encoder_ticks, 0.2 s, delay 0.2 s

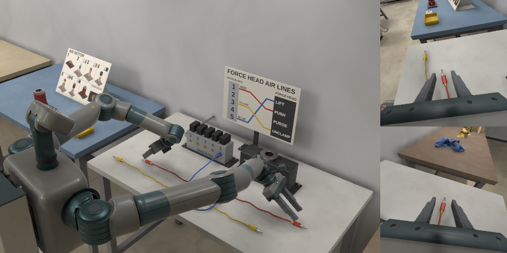R joints 91 21 -119 46 -117 78 106, 860 -452 65, 25 -69 -68, -94 -34 0, 50. L joints 94 19 -115 75 -102 106 150, 688 298 64, -6 69 -72, 100 10 1, 48. Torso joints 694. Base. Camera -395 -1153 1273, 59 63 -51, 73 -68 1
3082,2284,690,2577,716,2930,3259,50,3118,2268,736,2906,887,3252,3757,48,694,0,0,2048

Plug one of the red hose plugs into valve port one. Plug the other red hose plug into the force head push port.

3080,2283,691,2568,720,2933,3261,50,3133,2261,704,2899,920,3237,3768,48,694,0,0,2048
